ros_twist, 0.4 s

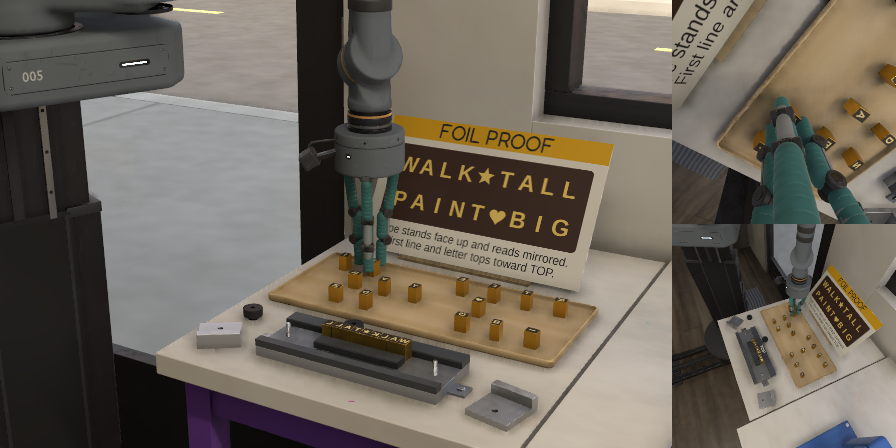R 214 432 29, 0 0 -100, 96 28 0, 21. Camera 1334 -431 587, -77 55 -34, 58 81 -1

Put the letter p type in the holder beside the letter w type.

twist: {linear: {x: 0.000, y: 0.000, z: 0.000}, angular: {x: 0.00, y: 0.00, z: 0.00}}
gripper: {position: 0.017}
